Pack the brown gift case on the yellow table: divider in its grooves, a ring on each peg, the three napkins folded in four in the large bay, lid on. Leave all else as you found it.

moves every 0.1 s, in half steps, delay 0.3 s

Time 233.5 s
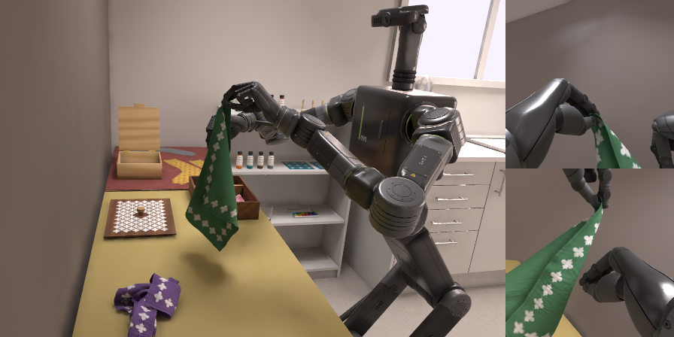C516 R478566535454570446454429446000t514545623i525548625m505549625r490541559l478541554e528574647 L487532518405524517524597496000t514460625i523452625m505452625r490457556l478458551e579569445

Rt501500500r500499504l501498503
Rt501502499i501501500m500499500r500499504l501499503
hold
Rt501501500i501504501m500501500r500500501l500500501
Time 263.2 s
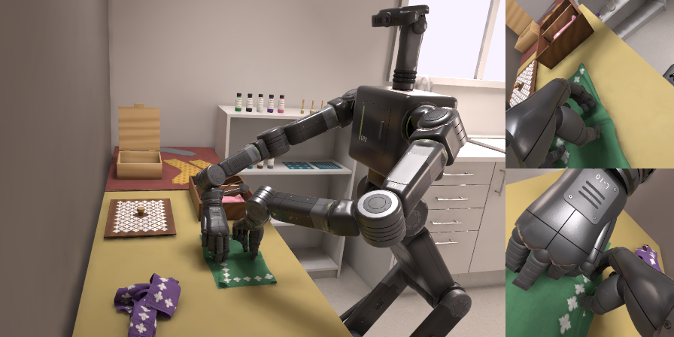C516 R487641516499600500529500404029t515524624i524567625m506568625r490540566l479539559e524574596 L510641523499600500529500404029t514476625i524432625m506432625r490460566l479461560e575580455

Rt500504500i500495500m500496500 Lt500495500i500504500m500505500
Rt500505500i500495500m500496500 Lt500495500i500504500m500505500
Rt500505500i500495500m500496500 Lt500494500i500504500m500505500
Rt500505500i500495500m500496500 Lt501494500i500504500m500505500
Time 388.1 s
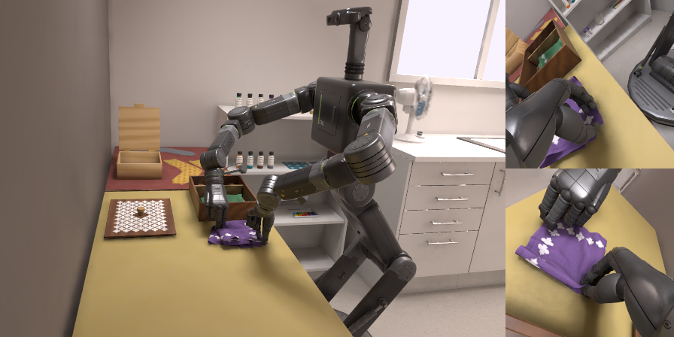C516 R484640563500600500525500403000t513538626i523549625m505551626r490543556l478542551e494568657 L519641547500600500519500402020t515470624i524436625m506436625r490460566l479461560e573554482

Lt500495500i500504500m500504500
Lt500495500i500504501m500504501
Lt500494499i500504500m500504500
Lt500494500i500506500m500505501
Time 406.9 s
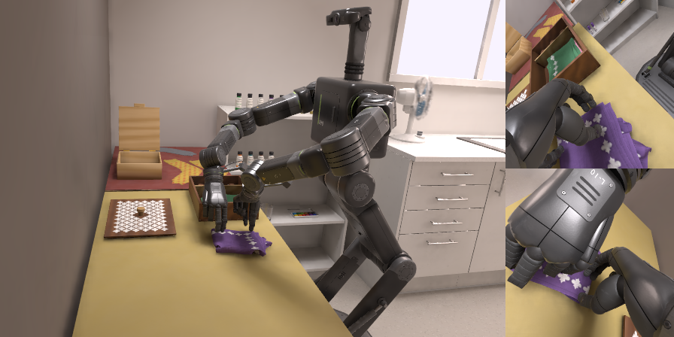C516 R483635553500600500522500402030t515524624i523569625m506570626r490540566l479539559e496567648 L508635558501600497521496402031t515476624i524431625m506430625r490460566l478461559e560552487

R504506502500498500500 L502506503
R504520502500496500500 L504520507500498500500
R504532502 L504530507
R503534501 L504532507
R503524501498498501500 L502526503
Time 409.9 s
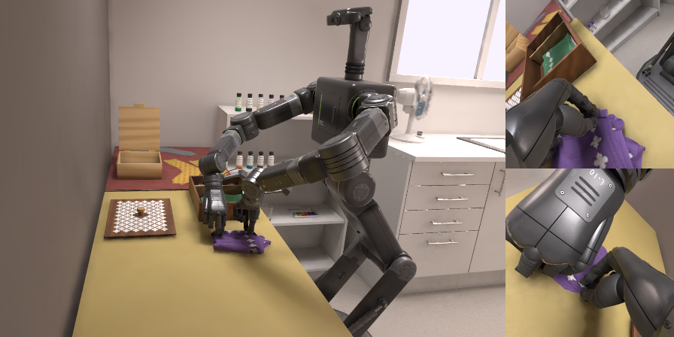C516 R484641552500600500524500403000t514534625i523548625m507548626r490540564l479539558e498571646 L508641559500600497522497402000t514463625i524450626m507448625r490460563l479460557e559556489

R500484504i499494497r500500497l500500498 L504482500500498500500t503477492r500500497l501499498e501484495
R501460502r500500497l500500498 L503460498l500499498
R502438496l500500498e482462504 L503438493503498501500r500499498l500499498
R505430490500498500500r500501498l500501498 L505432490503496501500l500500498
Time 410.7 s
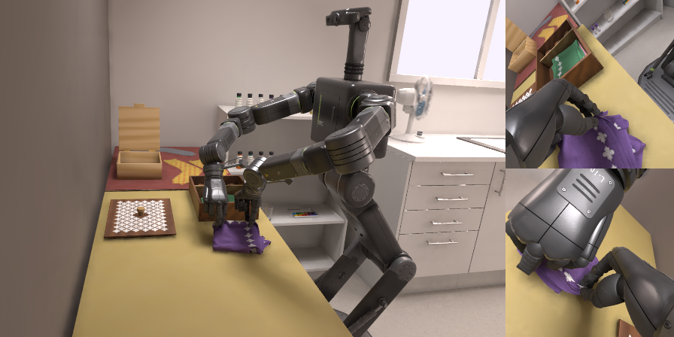C516 R484629551500600500525500403000t515534625i523547624m508549626r490541558l479541552e495564646 L509628556500600499524499403000t514462625i525450625m507448626r490459557l478459552e564549485

Rr499501499
R499498503r500502499
hold
hold
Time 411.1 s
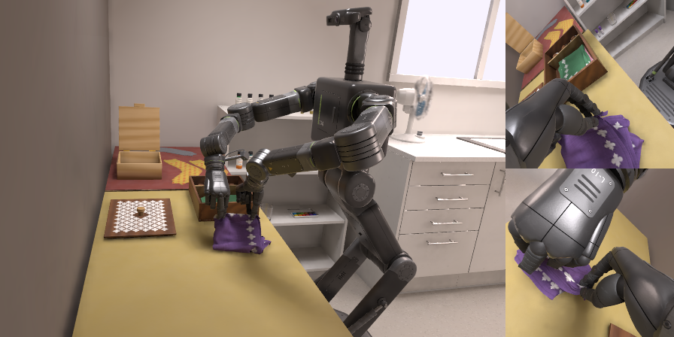C516 R484624549500600500525500403000t515534625i523547624m508549626r490542556l478542551e494562646 L509624555500600500526500403000t514462625i525450625m507448626r490457556l478458551e566547483

hold
R504468495 L504468495
R506436487 L507436489
R508406479 L507408481e533456482
R513398478499498498500e491444482 L512398481
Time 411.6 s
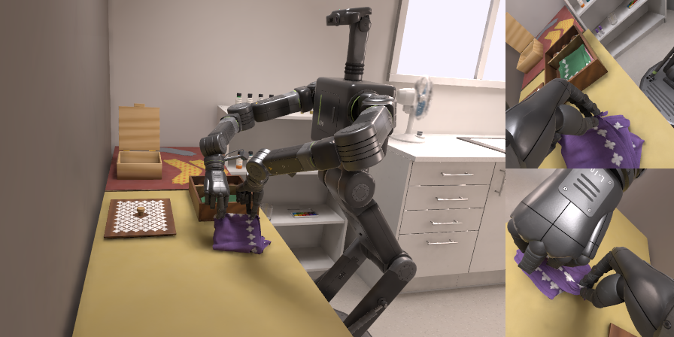C516 R484623549500600500525500403000t515534625i523547624m508549626r490543556l478542551e494561646 L510623555500600500526500403000t514462625i525450625m507448626r490457556l478458551e567547483

R510394482 L509394485
R506392487 L507392489
R504392495 L503394498
R502392503 L501392506
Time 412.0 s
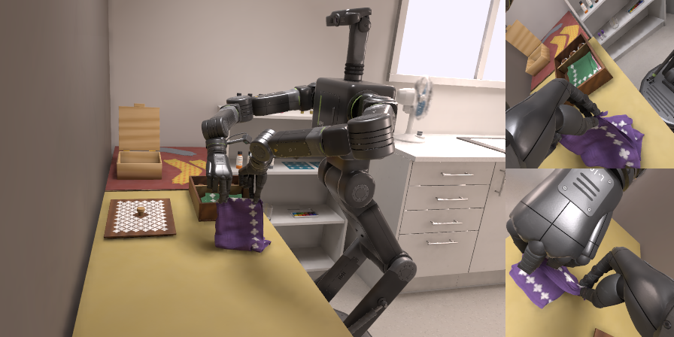C516 R486604544500600500526500403000t515534625i523547624m508549626r490543556l478542551e492551643 L511604551499600500526500403000t514462625i525450625m507448626r490457556l478458551e573538480

R498390513e495438503 L498392513
R497392518e496436509 L496392516
R496390521 L495392519
R498392520 L498392520e486454511
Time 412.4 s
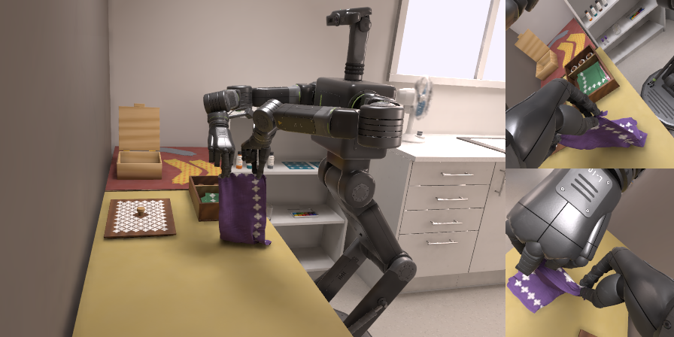C516 R486584544500600500526500403000t515534625i523547624m508549626r490543556l478542551e491540643 L511583551499600500526500403000t514462625i525450625m507448626r490457556l478458551e575532480

R499404517 L499406517
R499424514 L499424514
R499456510 L499456510
R499480505
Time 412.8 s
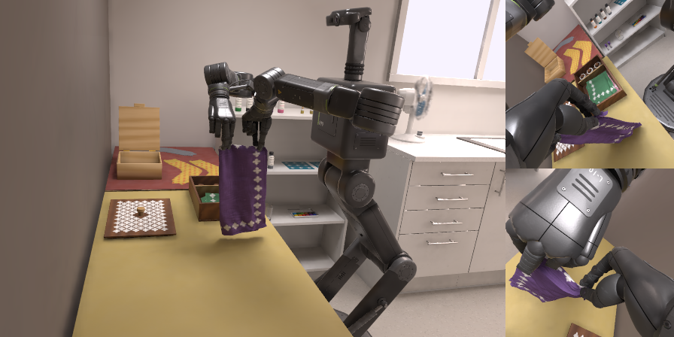C516 R485563547500600499526499403000t515534625i523547624m508549626r490543556l478542551e491529645 L510563554499600500526500403000t514462625i525450625m507448626r490457556l478458551e573524482

R501496502 L501498502
hold
L502498503
hold
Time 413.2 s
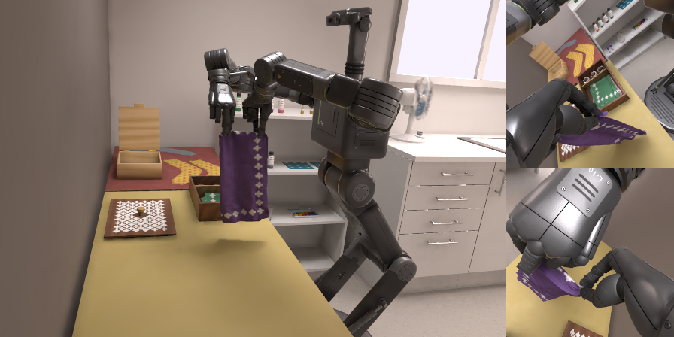C516 R485558548501600500526500403000t515534625i523547624m508549626r490543556l478542551e491527645 L510558555500600500526500403000t514462625i525450625m507448626r490457556l478458551e572522482

hold
R502500503
L502498503
hold
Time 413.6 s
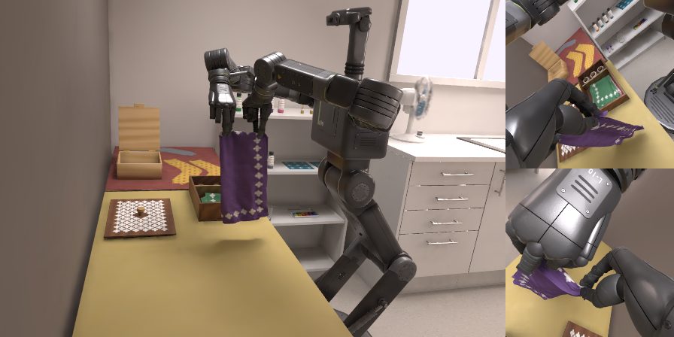C516 R485558548501600500526500403000t515534625i523547624m508549626r490543556l478542551e491527645 L510558555500600500526500403000t514462625i525450625m507448626r490457556l478458551e572522482

hold
hold
hold
hold
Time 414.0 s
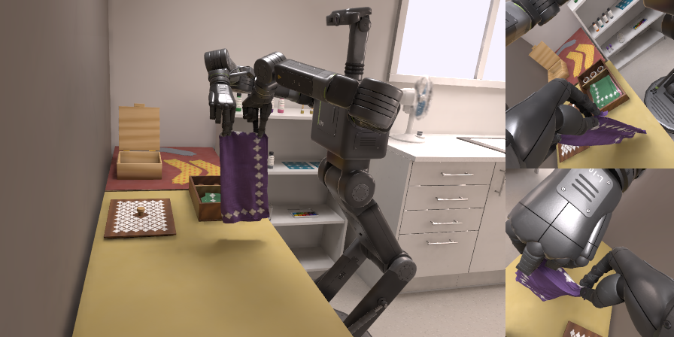C516 R485558548501600500526500403000t515534625i523547624m508549626r490543556l478542551e491527645 L510558555500600500526500403000t514462625i525450625m507448626r490457556l478458551e572522482

R502496503
hold
hold
hold
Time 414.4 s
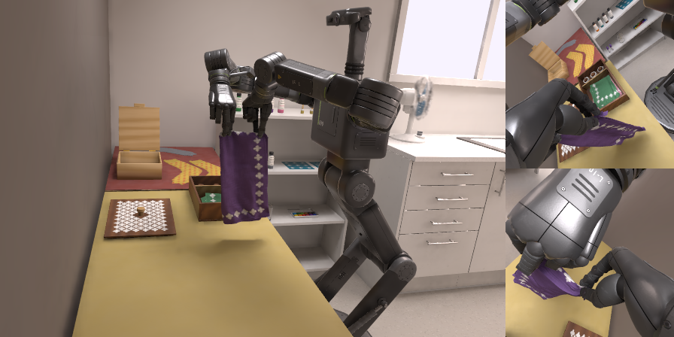C516 R485558548501600500526500403000t515534625i523547624m508549626r490543556l478542551e491527645 L510558555500600500526500403000t514462625i525450625m507448626r490457556l478458551e572522482

hold
hold
hold
hold
R498488527 L497490530
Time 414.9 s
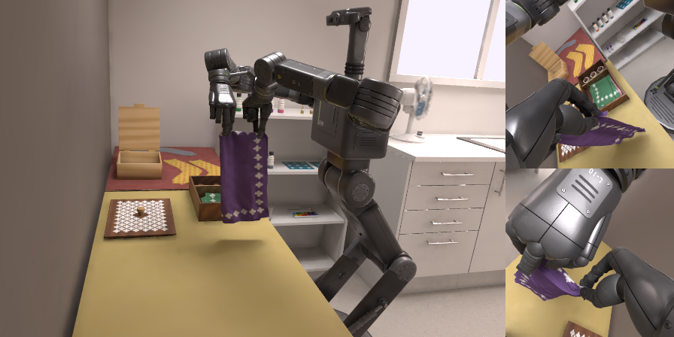C516 R485558548501600500526500403000t515534625i523547624m508549626r490543556l478542551e491527645 L510558555500600500526500403000t514462625i525450625m507448626r490457556l478458551e572522482

R493480554 L492484556
R488472576e490488567 L488478576
R485472579 L485478579
R487470578 L487480578e449468536
R489474575501500502500 L489484577e450472537
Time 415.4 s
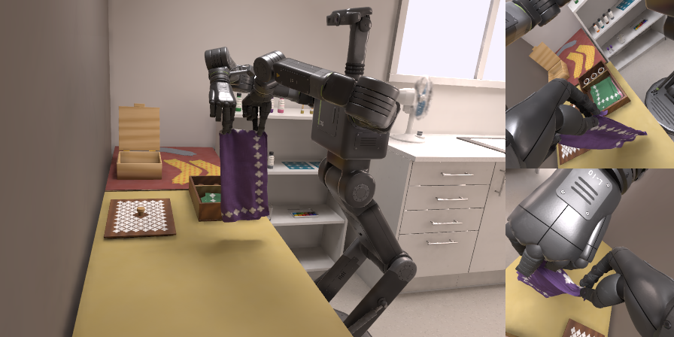C516 R484556554500600500526500403000t515534625i523547624m508549626r490543556l478542551e490526653 L509556561500600500526500403000t514462625i525450625m507448626r490457556l478458551e565519485

R488480576 L488488576e449472543
R486488577 L486494577e445478548
R482496579 L482498579500500500500e448478548
R481504577 L483504576e449486547
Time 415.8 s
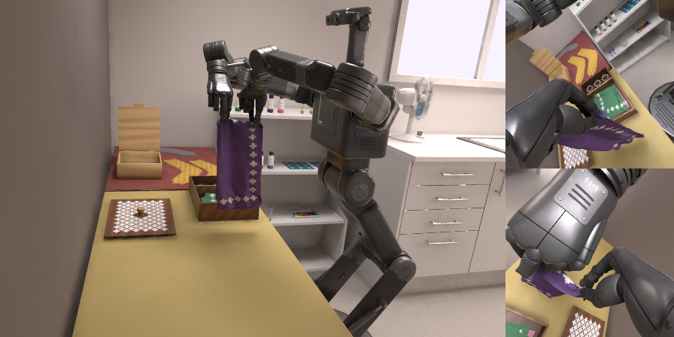C516 R481551569500600500526500403000t515534625i523547624m508549626r490543556l478542551e489524666 L506553576500600500526500403000t514462625i525450625m507448626r490457556l478458551e555513493

R483512569 L484512566e456490543
R488518557 L490520553e465496535
R493528535 L495530534e476506522
R497538518 L497536518e483516510
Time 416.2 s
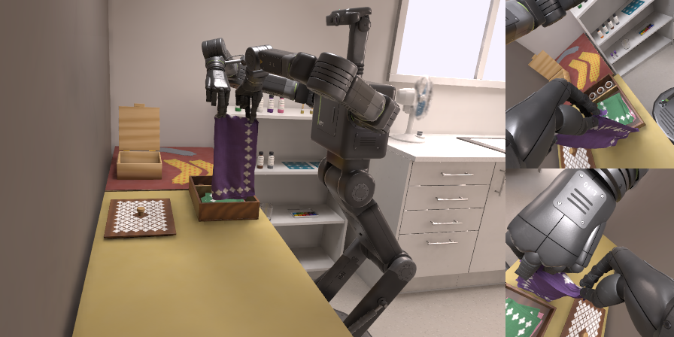C516 R478551584500600500526500403000t515534625i523547624m508549626r490543556l478542551e489527678 L502553591500600499526499403000t514462625i525450625m507448626r490457556l478458551e545510502

R500542507 L500542507e489516505
R502542503 L502542503e493516500
R504528502 L504528502e496512498
R504512502 Le497506499
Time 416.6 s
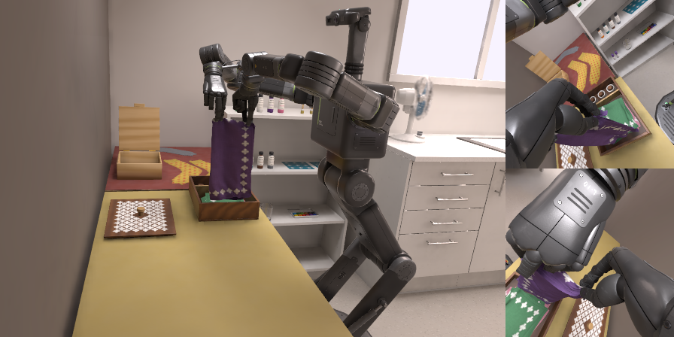C516 R476557591500600500526500403000t515534625i523547624m508549626r490543556l478542551e490531684 L501559597500600500526499403000t514462625i525450625m507448626r490457556l478458551e541512505

L503498501
hold
hold
hold
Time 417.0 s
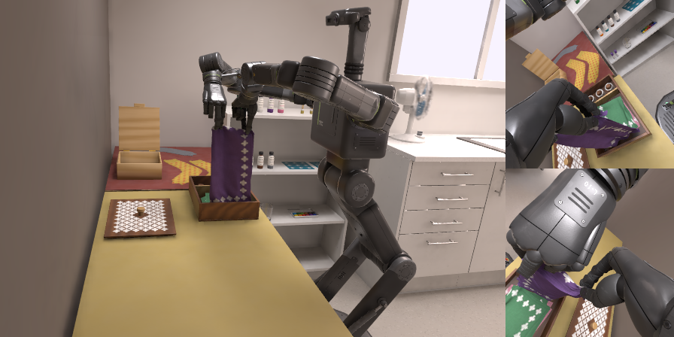C516 R476562591500600500526500403000t515534625i523547624m508549626r490543556l478542551e490533685 L501564598500600500526500403000t514462625i525450625m507448626r490457556l478458551e541513505

L502498499
R501496497 L502498496
L501498495
R502496496 L502498496
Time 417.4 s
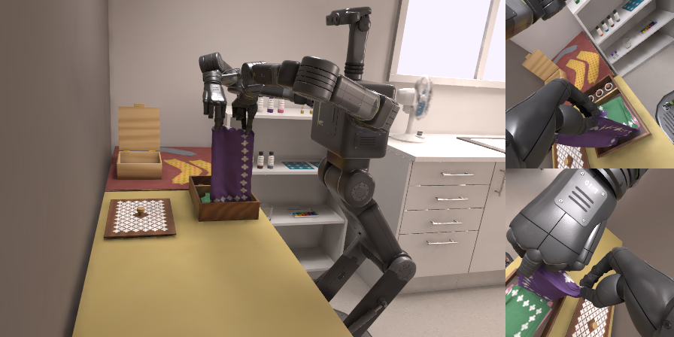C516 R476562591500600500526500403000t515534625i523547624m508549626r490543556l478542551e490533685 L501564598500600500526500403000t514462625i525450625m507448626r490457556l478458551e541513505

R503498498
hold
hold
hold
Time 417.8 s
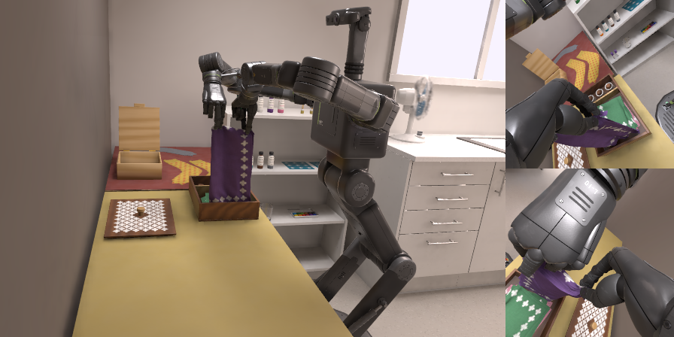C516 R476562590500600500526500403000t515534625i523547624m508549626r490543556l478542551e490533684 L500564597500600500526500403000t514462625i525450625m507448626r490457556l478458551e541513505

hold
hold
hold
hold
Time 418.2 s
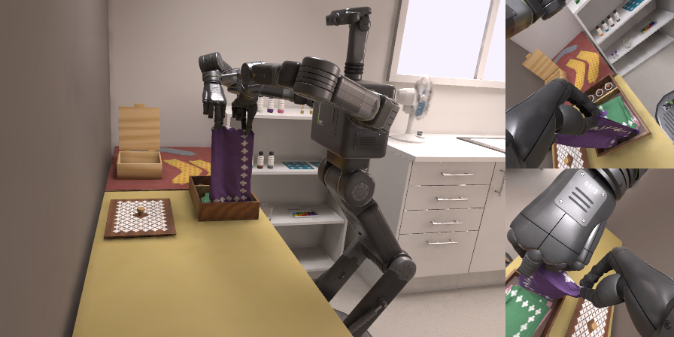C516 R476562590500600500526500403000t515534625i523547624m508549626r490543556l478542551e490533684 L500564597500600500526500403000t514462625i525450625m507448626r490457556l478458551e541513505

hold
hold
hold
R497516518 L497516518
R491534536 L494536536
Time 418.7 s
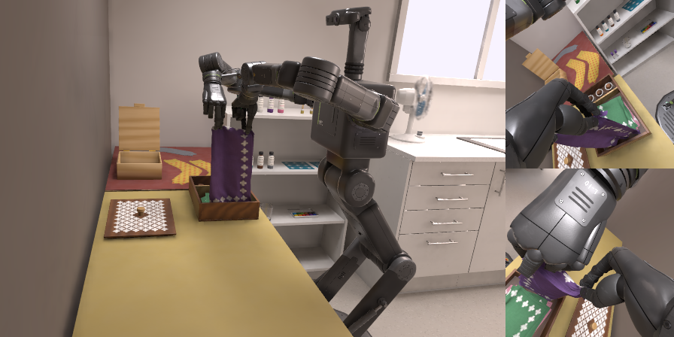C516 R476562590500600500526500403000t515534625i523547624m508549626r490543556l478542551e490533684 L500564597500600500526500403000t514462625i525450625m507448626r490457556l478458551e541513505

R489548551 L491550550
R488548554 L490550553e463512544
R490548553 L490548553e464512545
R488548549 L489548551e466514544
R490550548 L490548548e467516546
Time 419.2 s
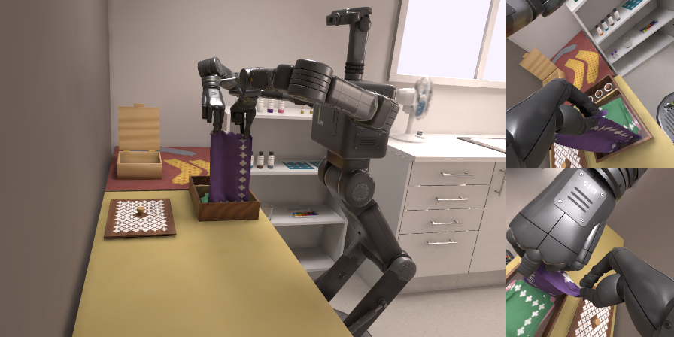C516 R474569597500600500526500403000t515534625i523547624m508549626r490543556l478542551e492538692 L499571604500600500526500403000t514462625i525450625m507448626r490457556l478458551e535516511

R490548548 L490550548e468518548
R490550548 L490548548e470522547
R488548549 L491548550e471524548
R490548548 L490548548e474524549
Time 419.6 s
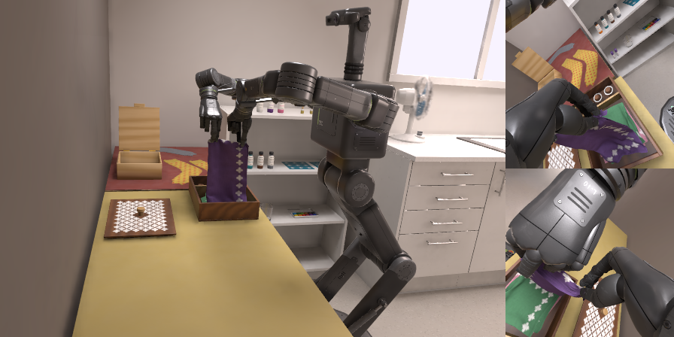C516 R471579607500600500526500403000t515534625i523547624m508549626r490543556l478542551e495543700 L496581614500600500526499403000t514462625i525450625m507448626r490457556l478458551e528519521

R491550550 L490550548e474528553
R490550548 L490548548e477528551
R490546548 L490548548e478530556
R490544546 L490546546e481532549
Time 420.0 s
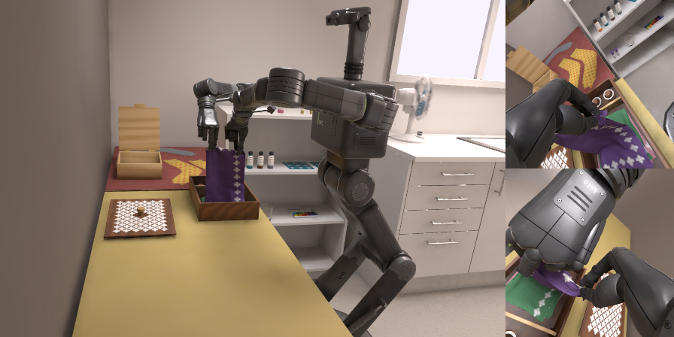C516 R469589617500600500526500403000t515534625i523547624m508549626r490543556l478542551e499548706 L494592624500600499525499403000t514462625i525450625m507448626r490457556l478458551e522523531

R490540541 L492540540e487530543
R496528524 L496526524e492520529
R501510509 L501508509e497506514
R502496499
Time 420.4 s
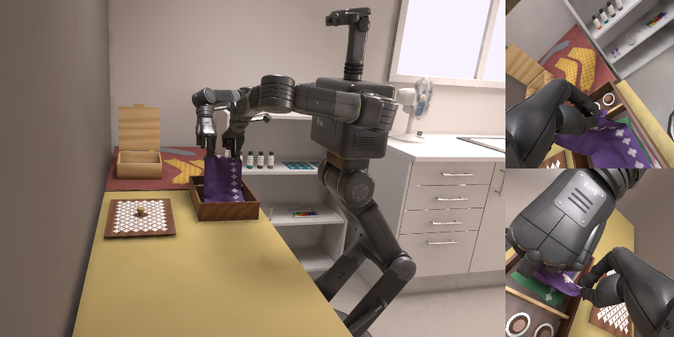C516 R466598627500600500526500403000t515534625i523547624m508549626r490543556l478542551e503551712 L491601634500600500525499403000t514462625i525450625m507448626r490457556l478458551e519529540

hold
hold
hold
hold
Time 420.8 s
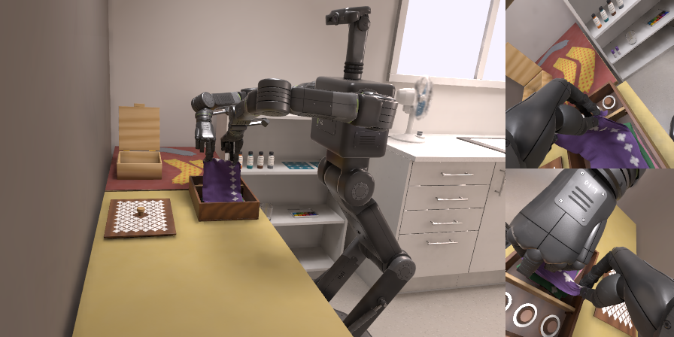C516 R465601629500600500526500403000t515534625i523547625m508549626r490543556l478542551e503551712 L490603636500600500526500403000t514462625i525450625m507448626r490457556l478458551e518530542

hold
R502518499 L503514493
R501534495 L504528484
R506536475502500499500 L508532467
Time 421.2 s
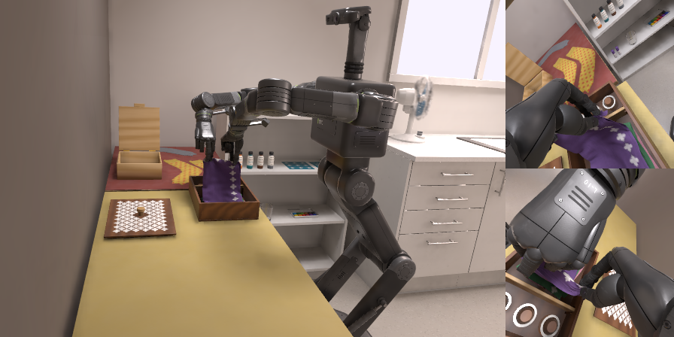C516 R465601629500600500526500403000t515534625i523547625m508549626r490543556l478542551e503551712 L490603636500600500526500403000t514462625i525450625m507448626r490457556l478458551e518530542

R510520452 L511522453
R517512436 L513518445
R519514432 L517520443e512506455
R520520436e480510463 L517522443e513506457
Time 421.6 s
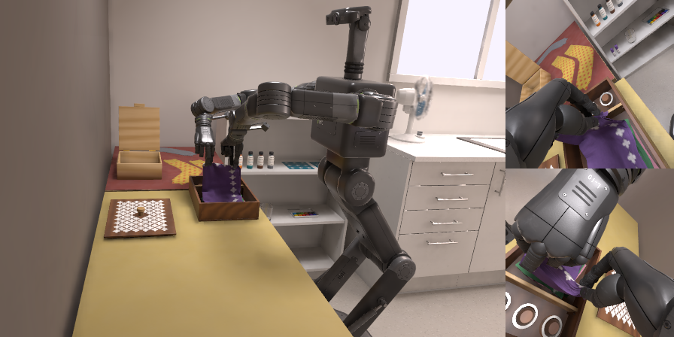C516 R466607627500600500526500403000t515534625i523547625m508549626r490543556l478542551e502554709 L491608632500600500526500403000t514462625i525450625m507448626r490457556l478458551e519533538

R518526437 L516526446e514508458
R514528442 L514526447e516512457
R515536444 L515534448e515518463
R515542448 L513538452e516522462
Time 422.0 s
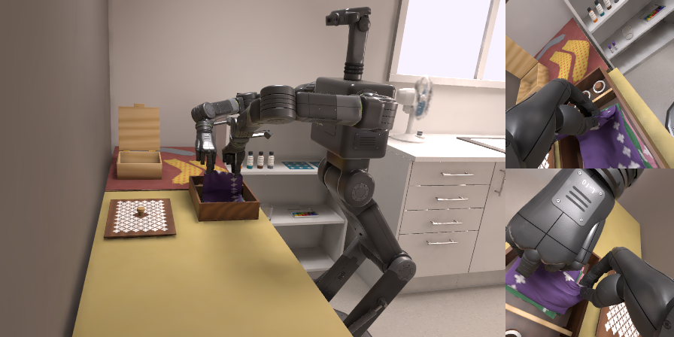C516 R469611614500600501526500403000t515534625i523547625m508549626r490543556l478542551e498556701 L494613621500600500526500403000t514462625i525450625m507448626r490457556l478458551e522534529

R515546451 L512542455e514524470
R512550455 L513544459e514524473
R512552458 L512546462e513526476
R512550462 L511544465e513526478
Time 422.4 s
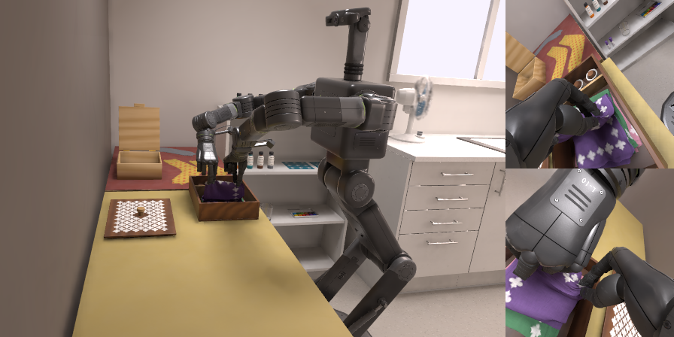C516 R472618603500600500526500403000t515534625i523547625m508549626r490543556l478542551e496560693 L496620612500600500526500403000t514462625i525450625m507448626r490457556l478458551e525538522

R511544468 L509540469e512524481
R507528481 L506526480e507514489
hold
R502500499
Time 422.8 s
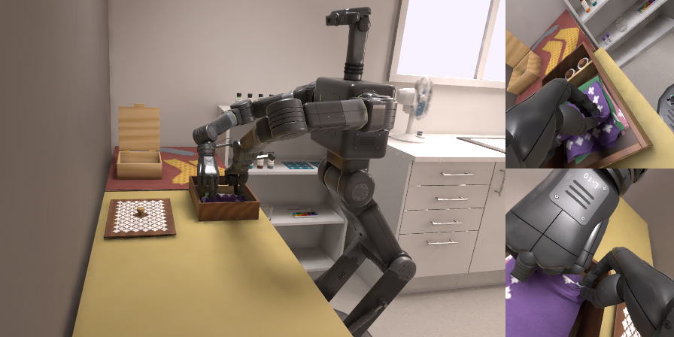C516 R473628596500600501526500403000t515534625i523547625m508549626r490543556l478542551e495566686 L498629604500600500526500403000t514462625i525450625m507448626r490457556l478458551e527543517

hold
hold
hold
hold
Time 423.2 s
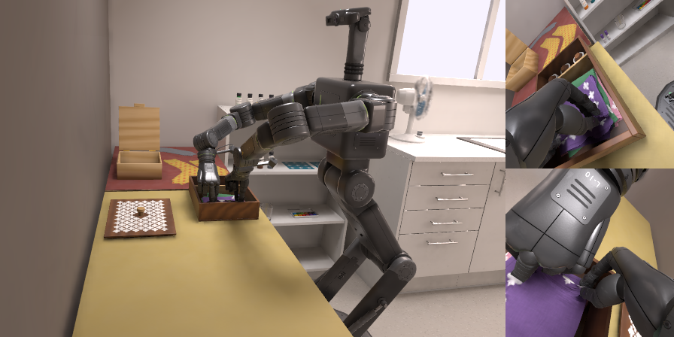C516 R474631594500600500526500403000t515534625i523547625m508549626r490543556l478542551e495566685 L498631603500600500526500403000t514462625i525450625m507448626r490457556l478458551e528543517

R504494495 L504496488
R505490490 L507494477
L505494478
R503494493 L505496490
hold
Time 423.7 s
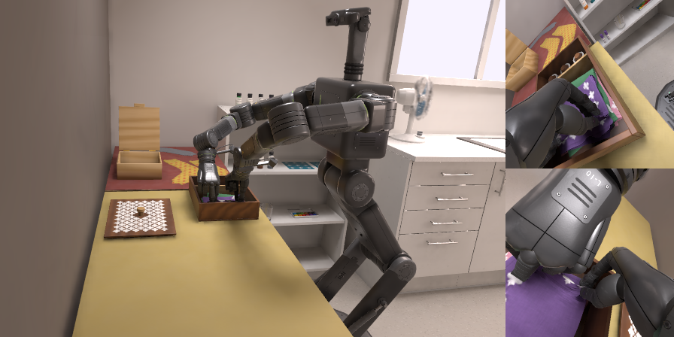C516 R474631593500600500526500403000t515534625i523547625m508549626r490543556l478542551e495566685 L498631601500600500526500403000t514462625i525450625m507448626r490457556l478458551e529543515

hold
hold
Rt502521493i498496498m497492495r500500501 Lt503481493i496507497m499508496r500500501
Rt501511496i500505500m499501497r500499502l500499501 Lt502491496i498499499m500500498r500501504l501502502
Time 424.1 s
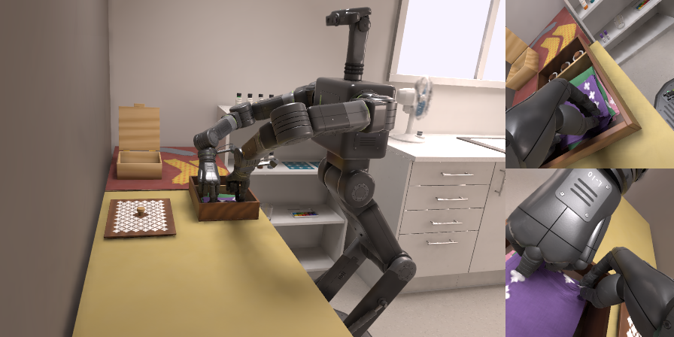C516 R474630592500600500526500403000t515534625i523547625m508549626r490543556l478542551e495566684 L499631599500600500526500403000t514462625i525450625m507448626r490457556l478458551e529543514

Rt501500499i500508500m499510499r500499505l500499504 Lt501503499i500491500m500492500r500502508l500501504
Rt501495500i501514501m499513500r500498505l501498505 Lt501508499i500490499m500489500r500501506l500502505
Rt500492500i500514500m499512500r500499504 Lt501511500i500488500m500490500r500500503
Rt500495500i500508500m499509501l500500502 Lt500506500i500493500m500495500r500500502l500500502
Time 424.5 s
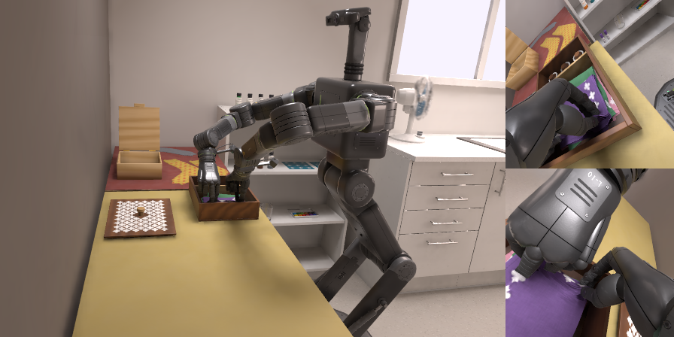C516 R474630592500600500526500403000t515537624i523552625m507553625r490542558l478541553e495566684 L499631599500600500526500403000t514461624i524447625m507445625r490459560l478460553e529543514

Rm500506501r500500502l500500502 Li500497500m500499500r500500502l501500502
Rm500505501r500500502
R502480499r500500502l500500502 L502480499i500501500r500501501l501500502
R503448501m500503501r500500502 L502448499r500501501
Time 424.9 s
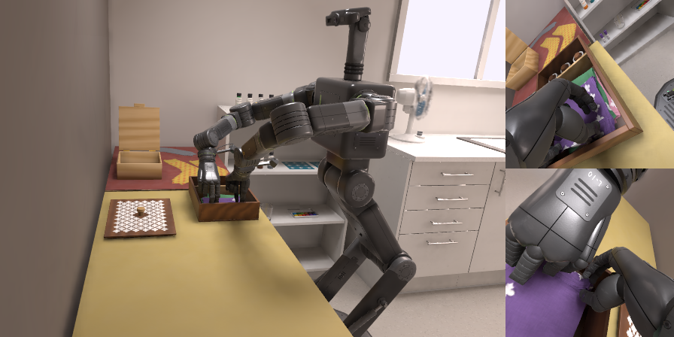C516 R474630593500600500526500403018t515530624i523564625m506563625r490541563l478540557e495566684 L499631599500600500526500403019t515470624i524436625m507436625r490459564l478461557e529543514

R501414502m500500501 L501414502e508450486
R500396504m500497500r500499501 L501396506l500500501e509438488
R500412507r500499501l501499501 L502412508e508448490
R500450504 L500450504e503474498
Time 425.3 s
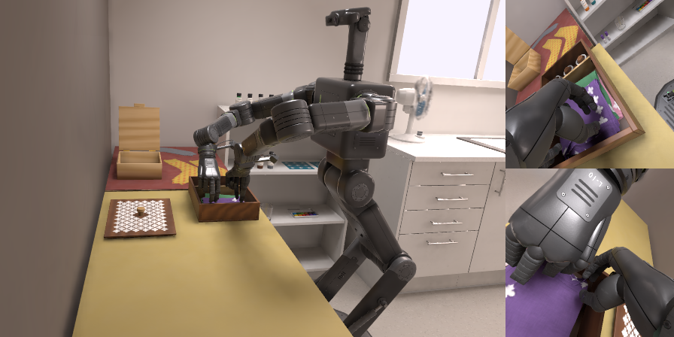C516 R474622593500600500526500403020t515530624i523564625m506567626r490541565l478540559e494562686 L498623599500600500526500403019t515470624i524437625m507436625r490460566l479461559e530538512

Le502494496
hold
hold
R473500505500520500500t500496500i500504500m500504499 L502492466500482500500
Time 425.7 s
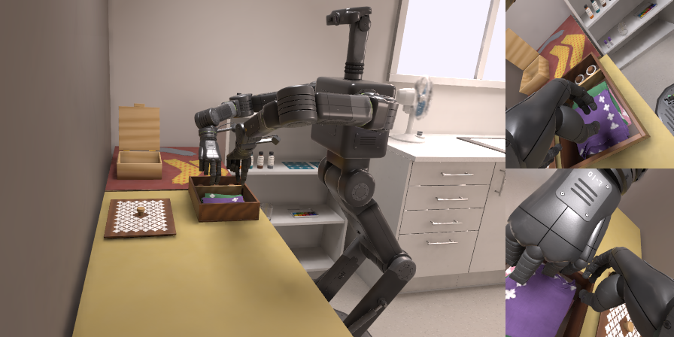C516 R474611593500600500526500403019t515530624i523564625m506564625r490540566l479539560e493557687 L499611600500600500526500403019t515470624i524437625m507436625r490460566l479461560e531531512

R442502512500540500500t500491500i500509500m500509499 L505482427500460500500
R413502518500560500500t500488500i500512500m500512500 L505474389501442502500
R400504517498568501500e499488505 L505472375501432502500
R392504519499572503500e495482499 L505472366500426500500
